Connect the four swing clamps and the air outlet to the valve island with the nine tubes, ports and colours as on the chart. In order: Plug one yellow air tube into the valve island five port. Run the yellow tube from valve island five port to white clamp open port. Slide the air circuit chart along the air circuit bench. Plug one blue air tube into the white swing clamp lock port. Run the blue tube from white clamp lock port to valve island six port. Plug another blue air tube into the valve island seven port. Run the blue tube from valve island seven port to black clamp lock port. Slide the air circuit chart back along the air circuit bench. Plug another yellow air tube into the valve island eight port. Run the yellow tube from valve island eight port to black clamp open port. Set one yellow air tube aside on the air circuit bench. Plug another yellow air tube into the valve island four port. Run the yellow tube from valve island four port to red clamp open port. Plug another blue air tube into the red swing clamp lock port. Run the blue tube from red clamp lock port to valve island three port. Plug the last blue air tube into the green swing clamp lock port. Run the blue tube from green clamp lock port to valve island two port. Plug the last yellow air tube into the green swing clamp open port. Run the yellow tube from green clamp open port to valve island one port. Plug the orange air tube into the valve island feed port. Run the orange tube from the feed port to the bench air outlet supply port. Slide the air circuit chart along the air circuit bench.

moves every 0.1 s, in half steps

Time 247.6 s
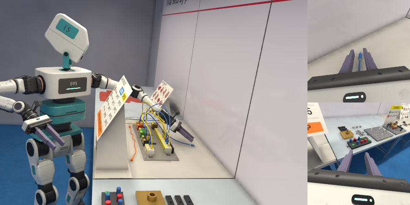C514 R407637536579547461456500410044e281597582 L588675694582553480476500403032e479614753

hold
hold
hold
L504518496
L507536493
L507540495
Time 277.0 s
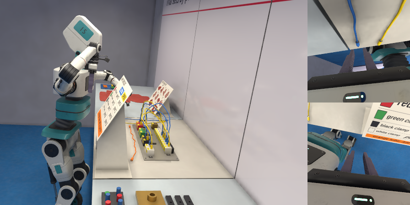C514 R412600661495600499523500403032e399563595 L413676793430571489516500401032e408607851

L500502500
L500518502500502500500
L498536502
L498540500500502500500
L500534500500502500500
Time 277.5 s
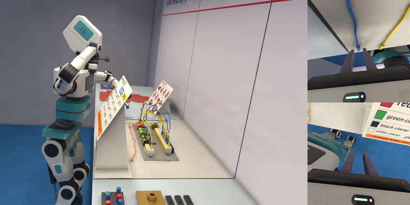C514 R412600661495600499523500403032e399563595 L413681794430571490515500401032e410609850

L500522500
L500510500
hold
L500502500500500500468
hold
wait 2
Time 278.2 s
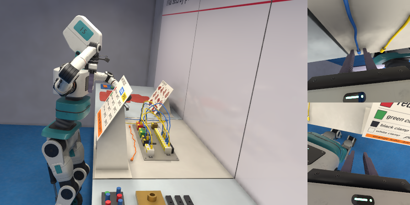C514 R412600661495600499523500403032e399563595 L413685794430570490514500401031e410610850

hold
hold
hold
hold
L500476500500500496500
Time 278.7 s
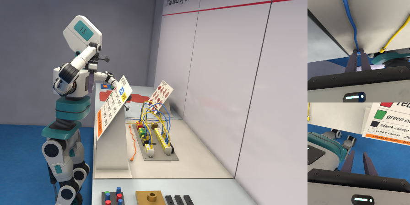C514 R412600661495600499523500403032e399563595 L413684793430570490514500401012e410610850

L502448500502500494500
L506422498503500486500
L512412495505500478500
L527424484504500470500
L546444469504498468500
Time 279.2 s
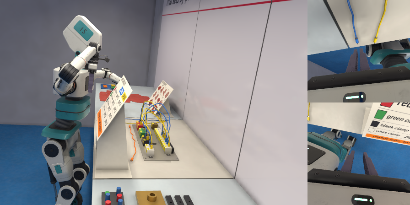C514 R412600661495600499523500403032e399563595 L418665791447584492514500401000e404603853

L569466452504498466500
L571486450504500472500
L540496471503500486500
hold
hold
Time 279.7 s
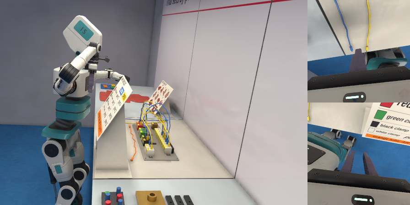C514 R412600661495600499523500403032e399563595 L429661783461592495515501401000e413603849

L484498507498500508510
L467496512497500518532
L449506513496500526500
L439522516494500530500
L450542529494500532500
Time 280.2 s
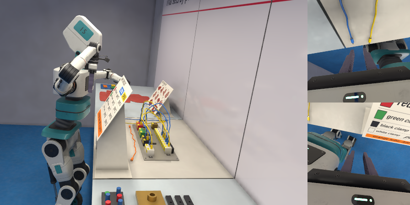C514 R412600661495600499523500403032e399563595 L417664787443582491515500401032e409604851

L470556538496500530500
L484556531495500524500
L489548517497500516500
L494528506500500508500
hold
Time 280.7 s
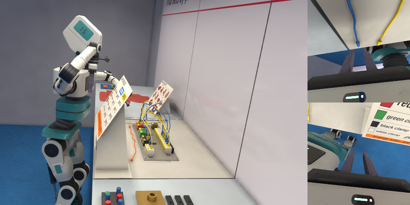C514 R412600661495600499523500403032e399563595 L414676793430570489515500401032e409609851

L500500500
hold
hold
hold
L502500500
L504498500
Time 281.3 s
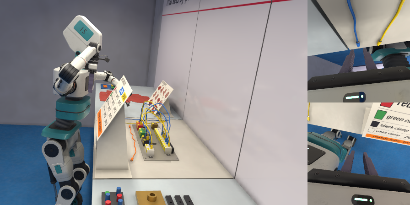C514 R412600661495600499523500403032e399563595 L414676793430571490515500401032e409609851

hold
hold
hold
L496520498
L492538498
L492542498
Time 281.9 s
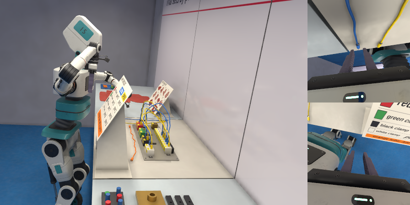C514 R412600661495600499523500403032e399563595 L413679792430571490515500401032e409610850

L496534500
L500522500
L500510500
hold
hold
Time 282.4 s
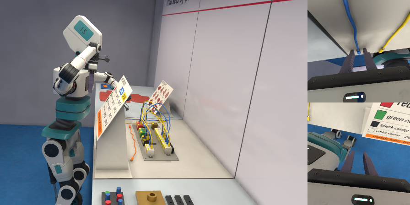C514 R412600661495600499523500403032e399563595 L413685792430571489515500401032e410612850

L500500500500500500468
hold
hold
hold
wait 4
L502474500500500498500
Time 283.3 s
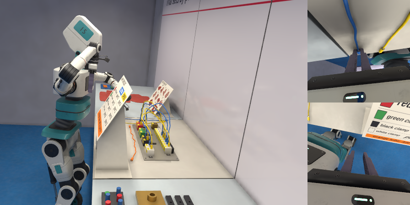C514 R412600661495600499523500403032e399563595 L413685792430571489515500401012e410612850

L504446500500500494500
L508424502501500484500
L516414499505500476500
L531420484506498472500
L546436467506498468500
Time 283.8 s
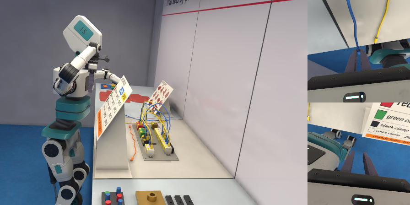C514 R412600661495600499523500403032e399563595 L417665791444583491516500401012e404604853

L563458450506500466500
L574476435506500466500e570496472
L578484429506498466500
L580486427506498464500
L582486427504500462500
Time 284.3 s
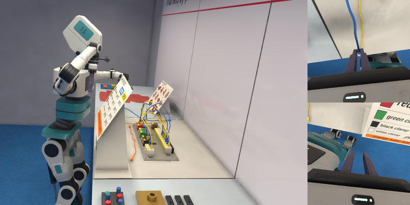C514 R412600661495600499523500403032e399563595 L436658774474596497517501401012e422603844

L582486429504500462500
L582486429506498462500
L582486429506498464500
L582486427506500464500
L584486427506500462500e557480424
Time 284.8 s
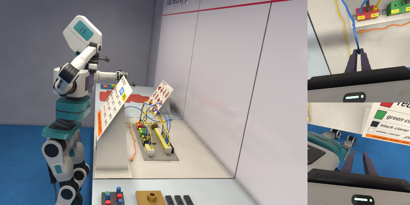C514 R412600661495600499523500403032e399563595 L458654754508600502517501402012e442601826

L584488429506500462500
L584486429506500462500
L584486429506500462500
L582488431506500462500
L578498437506500464500
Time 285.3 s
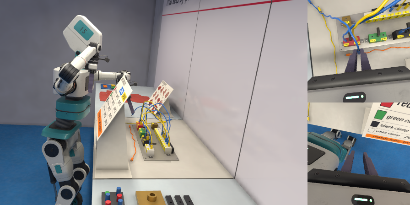C514 R412600661495600499523500403032e399563595 L481650735541591508518500402012e454597804

L575508443506500464500
L571520452506500462500
L564532460506500464500
L544544473504500474500
L527550484503502484500
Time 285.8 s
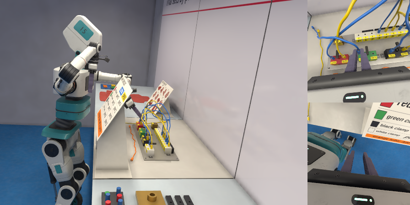C514 R412600661495600499523500403032e399563595 L498656722567573513519500402012e457600788

L514552495e499524486
L504548500502500498500e500518494
L500530502
L498512500
hold
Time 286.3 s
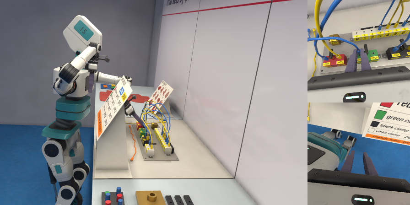C514 R412600661495600499523500403032e399563595 L500666721570570513519500402012e457605786

hold
hold
hold
L500500502
hold
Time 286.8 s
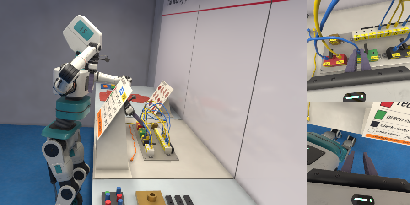C514 R412600661495600499523500403032e399563595 L499666721570571513519500402012e457605786

hold
hold
hold
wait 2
L500504498
L500506498
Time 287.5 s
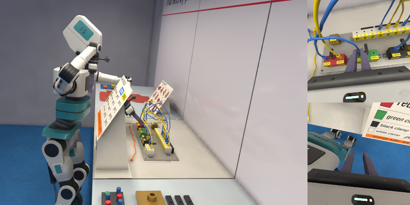C514 R412600661495600499523500403032e399563595 L499666721570571513519500402012e457605786

L498510498
L498510500
L500512500
L502510500
L500508500
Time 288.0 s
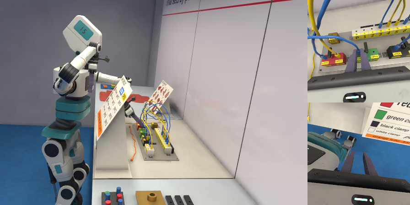C514 R412600661495600499523500403032e399563595 L499668721570570514519500402012e457606785

hold
hold
L500516500
L500526500
L500532500
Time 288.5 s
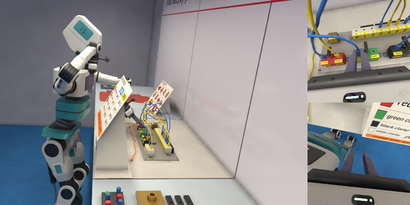C514 R412600661496600499523500403032e399563595 L499670721571569514519500402012e457607785

L500538500
L500532500
hold
L500526500
L500518500
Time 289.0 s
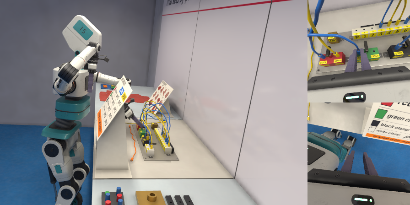C514 R412600661496600499523500403032e399563594 L499671721572568514519500402012e457608785

hold
hold
hold
L500508500
L498498500
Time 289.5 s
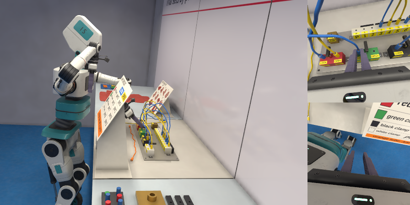C514 R412600661495600499523500403032e399563595 L499671721570570514519500402012e457608785

L498496500
L498496500498500502510
L498496500500500500509
L498496500500500500500
hold
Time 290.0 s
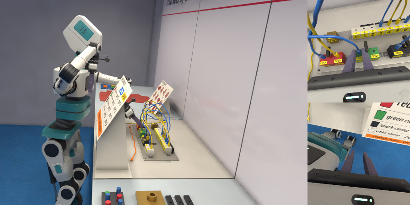C514 R412600661495600499523500403032e399563595 L499670721570571513519500402021e457608786

hold
hold
L498498498
L486482497
L472464494e504474494
L462450494e505450490
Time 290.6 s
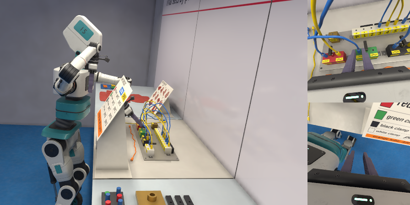C514 R412600661495600499523500403032e399563595 L496666720570571513519500402021e457605785

L456440495e505442488
L450426495e499422480
L446416497500498502500e493396476
L449414511500496502500e483384491
L460416529500494502500e475386512
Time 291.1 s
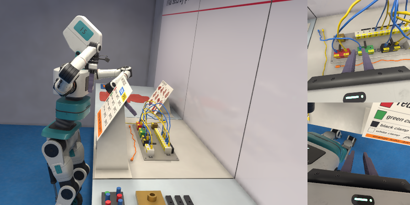C514 R412600661495600499523500403032e399563595 L483646720570571513519499402021e456581782

L488442559500492502500e475424546
L519468585500490504500e479468579
L540492596500488504500e482498593
L550506597500488502500e480510591
L552512593500490502500e477514586
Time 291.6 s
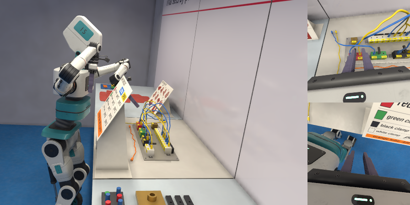C514 R412600661495600499523500403032e399564595 L488638741567572519528500404021e450572801

L552514593500490502500e473514582
L554518591500490502500
L556520589500490502503
L557524587500490502500
L559530584500490500500
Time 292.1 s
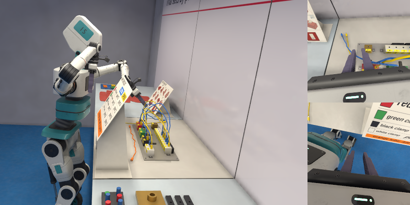C514 R412600661495600499523500403032e399563595 L501642764563574524536500407021e443578821

L561534580500490500500
L561536578498488502500e486522527
L563538576498488502500e491516517
L563542572500490500500
L564544570500490500500
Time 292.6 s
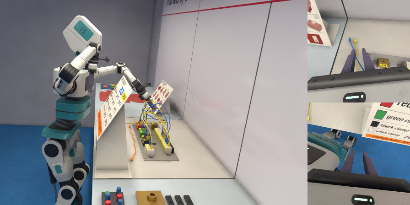C514 R412600661495600499523500403032e399563595 L520654787559575531546500411024e440584827

L564546570500490500500
L562546570498490500500
L560550566498490500500
L552552561498490500500
L543554553500490500500e515524481
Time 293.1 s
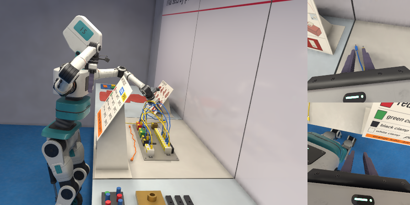C514 R412600661495600499523500403032e399563595 L536667806554576536555500416024e443593825

L533548544500492500500
L524540531498494500500
L513524515
hold
hold
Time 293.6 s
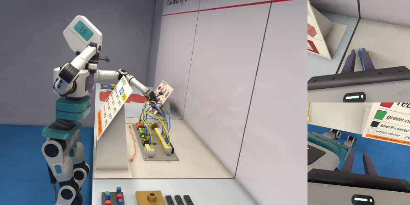C514 R412600661495600499523500403032e399563595 L542676814552577537559500419024e445597822

hold
L504520502500496500500
L506538504500490500500
L504544500500492500500
L504534500500496500500
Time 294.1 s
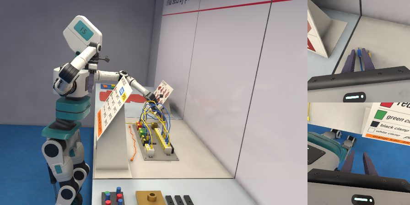C514 R413600661495600499523500403032e399563595 L543682814550577540562500422024e447601819

L502520500
L500510500
hold
hold
L500500500500500500476
hold
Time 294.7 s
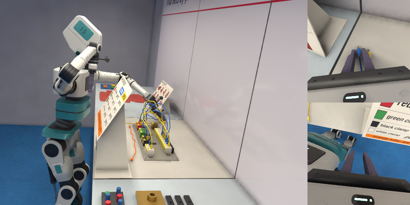C514 R412600661495600499523500403032e399563595 L543685814550577540563500422024e448602817

hold
hold
hold
hold
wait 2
L498474498500498500500
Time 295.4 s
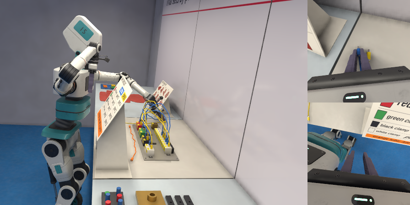C514 R412600661495600499523500403032e399563595 L543685814550577540563500422013e448602817

L496446494496496504500
L487422485491490511500
L479410477485484517500
L474404470481480521500
L472402468477480523500e510450475
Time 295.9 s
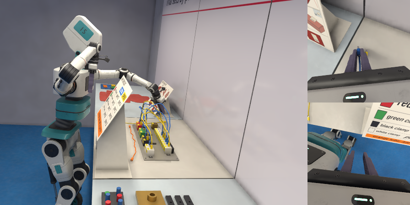C514 R412600661495600499523500403032e399563595 L539664810537585537571499430013e448592817

L472402466477480521500
L472402464477478519500
L469408460475478520500
L469414454475478520500
L467426446475478518500
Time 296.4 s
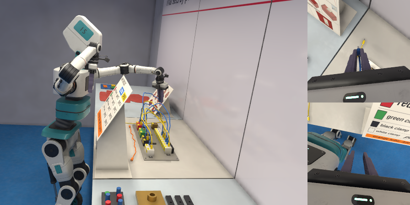C514 R412600661495600499523500403032e399563595 L531639799514597520584500445013e450581808

L464436438475476516500
L460446430475476514500
L459456420475476512500
L457468415475476512500
L456478409475476510500
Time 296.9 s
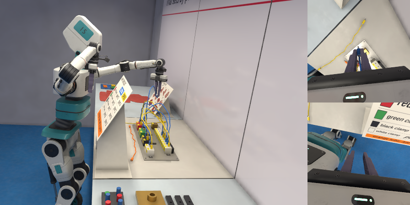C514 R412600661495600499523500403032e399563595 L520625779500600498594500465013e451576803

L462488404472476508500
L472496406470476508500
L486504407470476508500
L498514408468478506500
L515524411468480504500
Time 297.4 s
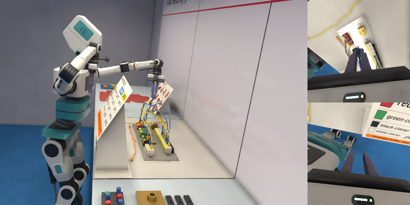C514 R412600661495600499523500403032e399563595 L514624753496596472599500487013e451580805

L527532416466482502500
L541542417466482500500
L551548421466482500500
L557552422466484498500
L557554424466484496500
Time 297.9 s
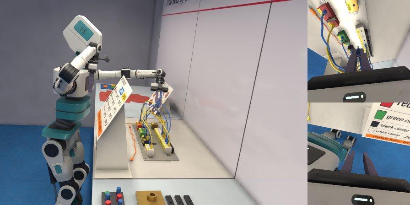C514 R412600661495600499523500403032e399563595 L524635731501583444600501503013e455592798

L550558427470484496500
L540564429474484496500
L524568432478486493500
L510570439482488493500
L503566458488490497500
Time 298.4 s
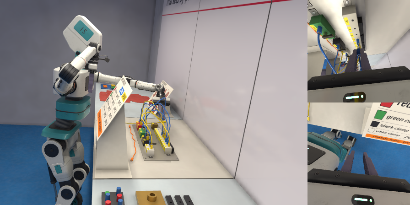C514 R412600661495600499523500403032e399563595 L533653712512567427599500516013e456608793

L501560476492494498500
L499554490
L500548500500500498500
L500528502
L500510500
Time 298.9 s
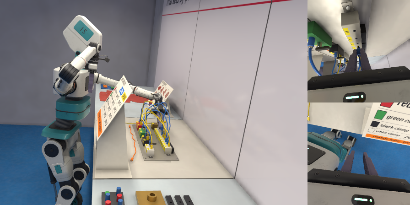C514 R412600661495600499523500403032e399563595 L533666709514564425598500519013e455615791

hold
hold
L500504500
L500508498
L500510498
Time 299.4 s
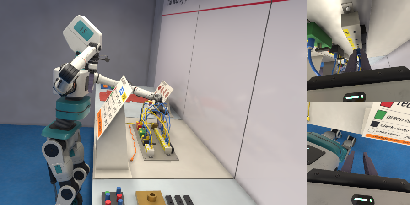C514 R412600661495600499523500403032e399563595 L532667709514564425598500519013e455616791

L500510500
L500512500
L500512500
hold
hold
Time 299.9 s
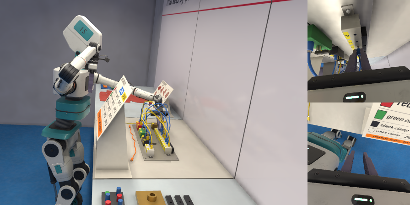C514 R412600661495600499523500403032e399563595 L532669709514564424598500519013e455617790

hold
L500514500
L500524500
L502532500
L500538500
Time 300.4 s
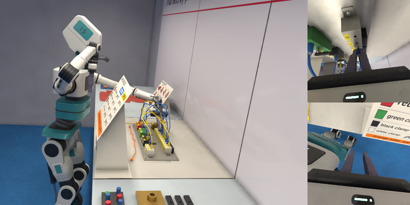C514 R412600661496600499523500403032e399563595 L532670709515563423598500519013e454618789

L500540500
hold
L500534500
L500528500
L500526500
